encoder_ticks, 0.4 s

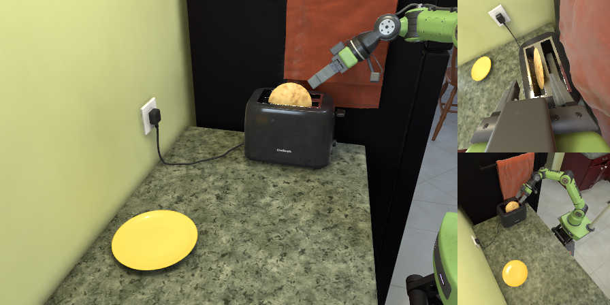R joints 64 37 7 74 -50 33 -8, 457 -341 259, 75 9 -66, -6 -98 -21, 64. Torso joints 251. Camera 382 751 678, 25 -82 -52, -96 -28 -3
2776,2464,2123,2887,1478,2428,1955,64,251

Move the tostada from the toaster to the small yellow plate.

2759,2477,2120,2883,1493,2417,1950,64,251
